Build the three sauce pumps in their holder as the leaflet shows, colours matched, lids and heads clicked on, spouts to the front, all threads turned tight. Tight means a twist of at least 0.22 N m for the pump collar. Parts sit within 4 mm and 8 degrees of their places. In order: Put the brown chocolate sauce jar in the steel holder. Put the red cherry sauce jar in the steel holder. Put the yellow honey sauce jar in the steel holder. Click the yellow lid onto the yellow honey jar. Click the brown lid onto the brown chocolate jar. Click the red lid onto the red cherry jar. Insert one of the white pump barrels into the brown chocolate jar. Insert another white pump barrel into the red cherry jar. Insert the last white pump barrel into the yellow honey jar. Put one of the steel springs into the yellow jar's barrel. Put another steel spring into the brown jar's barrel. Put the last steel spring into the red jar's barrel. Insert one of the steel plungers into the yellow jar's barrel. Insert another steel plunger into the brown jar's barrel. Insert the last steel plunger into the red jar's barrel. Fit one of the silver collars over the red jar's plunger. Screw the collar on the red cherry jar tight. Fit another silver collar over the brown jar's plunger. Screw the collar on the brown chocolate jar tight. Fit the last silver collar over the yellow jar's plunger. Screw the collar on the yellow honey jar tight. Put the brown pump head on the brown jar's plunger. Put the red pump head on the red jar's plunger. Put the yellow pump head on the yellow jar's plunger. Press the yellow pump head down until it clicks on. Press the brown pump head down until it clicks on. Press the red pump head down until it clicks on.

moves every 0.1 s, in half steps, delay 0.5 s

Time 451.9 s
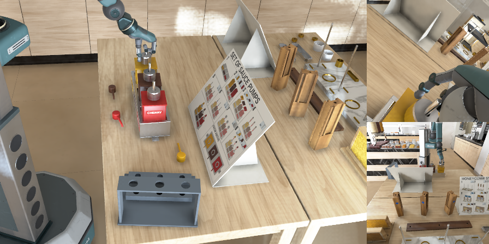C540 R479690576499600508598500517018t493524624i536568625m506545570e411561552

Rt512505499i490496498
Rt514506499i490495498
Rt514507498i490494498
Rt513508498i492492498
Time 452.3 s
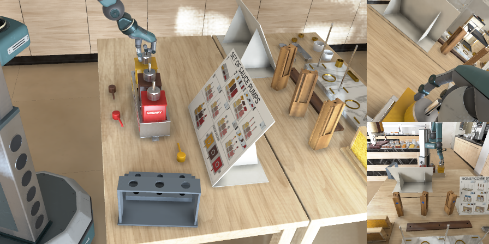C540 R479690576499600508598500517014t496526625i533565625m506545570e411561552

Rt511509498i495491499
R499500498t505500500i496500500
Rt503497500i498503500
Rt501495500i499504500
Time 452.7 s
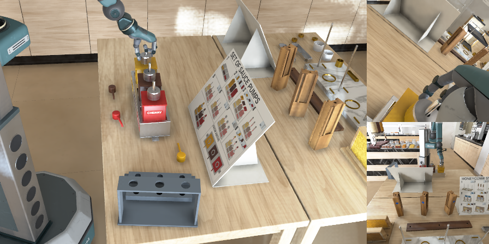C540 R480690576499600508598500517022t504521625i524571625m506545570e411561552

Rt496496500i503502500
Rt487500500i512499500
Rt480505500i518494500
Rt481509500i519491500
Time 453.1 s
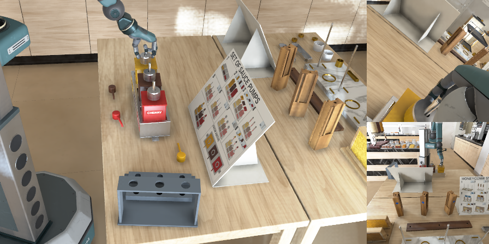C540 R480690576499600508598499517025t516519624i515574625m506545570e411561552

Rt489510499i510491499
Rt499511500i501491499
Rt506511500i495490498
Rt507510500i494491498
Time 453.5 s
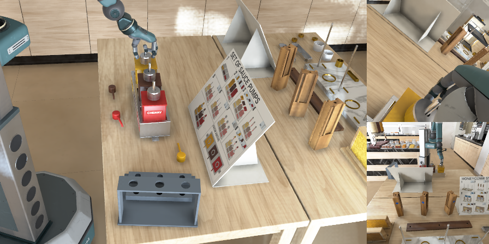C540 R479690576499600508598500517030t511515624i519577625m506545570e411561552

Rt509506501i495494499
Rt510505501i494495499
Rt511504500i492495498
Rt512505499i491496498
